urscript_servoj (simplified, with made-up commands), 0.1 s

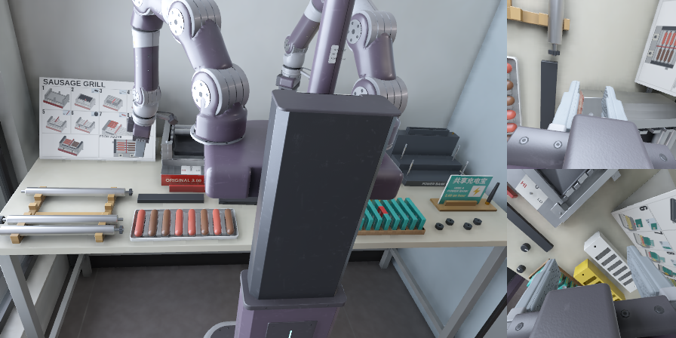R joints -15 34 17 91 0 37 -45, 475 -75 1100, 1 0 -100, 87 -50 1, 94. L joints 38 37 31 108 -3 -13 55, 355 419 984, 23 17 -96, 97 -1 23, 33. Torso joints 889. Base. Camera -726 242 1610, 83 -16 -53, -12 -99 10
right: servoj([-0.2682, 0.5880, 0.3046, 1.5937, -0.0037, 0.6459, -0.7777])
right: rq_move(0)
left: servoj([0.6712, 0.6446, 0.5419, 1.8860, -0.0603, -0.2204, 0.9667])
left: rq_move(165)
set_torso([0.889])
set_base([0.000, 0.000, 0.0000])

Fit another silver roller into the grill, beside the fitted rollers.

right: servoj([-0.2685, 0.5885, 0.3044, 1.5931, -0.0048, 0.6464, -0.7764])
left: servoj([0.8218, 0.6771, 0.5378, 1.8484, -0.0315, -0.1605, 0.7899])
set_base([0.000, 0.000, -0.0001])
